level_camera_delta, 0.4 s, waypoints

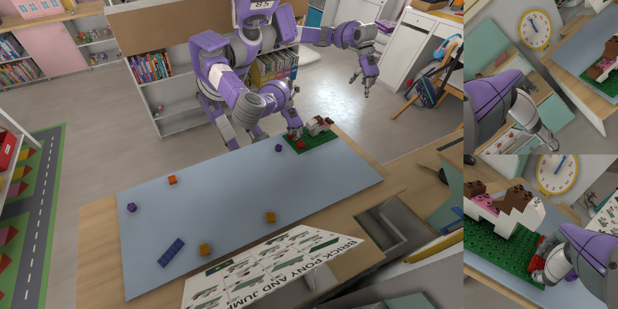R 243 719 703, 1 100 -2, 42 -2 -91, 25, tips 14 26 124, 24 66 125, 6 67 124, -10 42 56. L 550 591 856, 0 100 0, -26 0 97, 71, tips 15 12 123, 15 -104 124, 6 -44 74, -10 -41 66. Base. Camera 753, -4 77 64, 100 5 0

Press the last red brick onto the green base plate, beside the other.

R500497500500500501503t500499500i500501500m500501500r500500500 L501500499500500500501t500500500i500498500m500500500r500500500
